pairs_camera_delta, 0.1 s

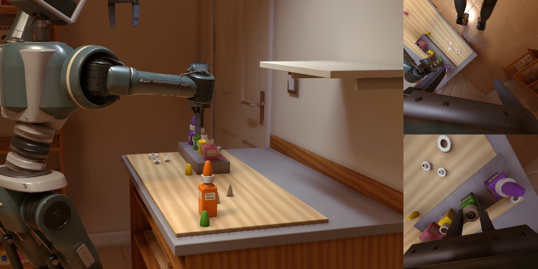R -9 -22 1968, 0 98 19, 22 -19 96, 32. L -279 -398 1949, 0 98 18, -77 -12 63, 110. Base. Camera 1320, 0 -98 -18

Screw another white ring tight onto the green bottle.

R: position x=+1 y=+0 z=-1 rotation rx=+0.0 ry=+27.4 rz=+5.6 grip=-6 | L: position x=+0 y=+0 z=+0
